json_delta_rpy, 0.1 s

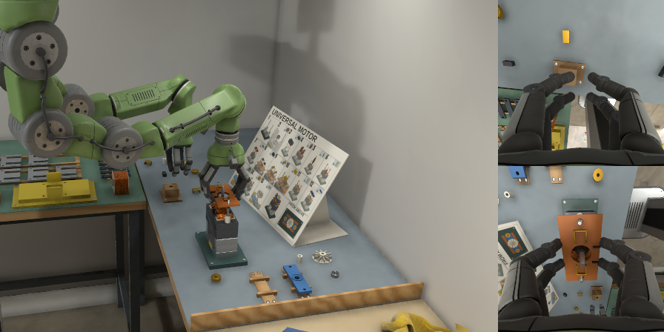R 525 -35 975, -1 0 -100, -100 0 1, 52, tips 18 -34 147, 18 34 146, -18 34 146, -18 -34 146. L 469 269 910, 0 0 -100, 10 -99 0, 19, tips 18 17 146, 18 -17 146, -18 -17 146, -18 17 147. Base. Camera 123 -1384 1703, 30 86 -42, 95 -30 7

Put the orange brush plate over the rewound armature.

{"right": {"position": {"x": 0.1, "y": 0.1, "z": -7.4}, "grip": 0.30}}
